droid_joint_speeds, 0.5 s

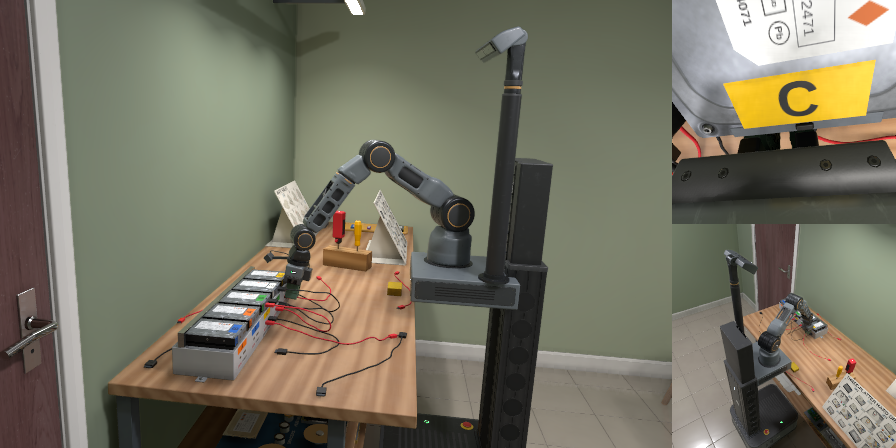R joints -18 49 96 -6 26 23, 550 152 49, 16 1 -99, 0 -100 -1, 12. Torso joints 548. Base. Camera 217 1671 598, 13 -97 -20, -99 -14 3

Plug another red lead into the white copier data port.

[0.00, 0.01, -0.03, 0.01, 0.02, -0.01, 1.00, 0.000, -0.001, 0.000, 0.002]
